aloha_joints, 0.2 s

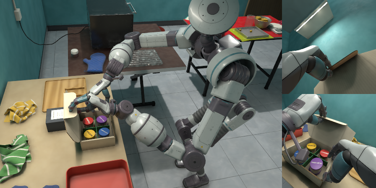R joints 100 40 -75 112 46 -62 68, 749 19 93, 0 31 -95, 98 20 7, 60, tips 21 18 153, 30 99 155, 6 98 154. L joints 57 24 -26 110 -47 -39 64, 881 168 229, 94 9 -32, -32 0 -95, 3, tips 22 -48 153, 30 -72 155, 6 -72 155. Torso joints 363. Base. Camera 803 1108 1047, -21 -76 -62, -97 22 5
[0.999, 0.414, -0.457, 1.926, -0.813, -0.677, 1.117, 0.03, 0.022, -0.048, 0.153, 0.030, -0.072, 0.155, 0.006, -0.072, 0.155, 1.746, 0.691, -1.306, 1.948, 0.810, -1.084, 1.193, 0.51, 0.021, 0.018, 0.153, 0.030, 0.099, 0.155, 0.006, 0.098, 0.154, 0.363, 0.000, 0.000, 0.000]

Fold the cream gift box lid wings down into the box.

[1.023, 0.451, -0.479, 1.978, -0.685, -0.759, 1.032, 0.05, 0.022, -0.045, 0.153, 0.030, -0.074, 0.154, 0.006, -0.074, 0.154, 1.738, 0.690, -1.310, 1.943, 0.799, -1.076, 1.194, 0.51, 0.019, 0.017, 0.154, 0.030, 0.098, 0.154, 0.005, 0.098, 0.155, 0.362, 0.000, 0.000, 0.000]
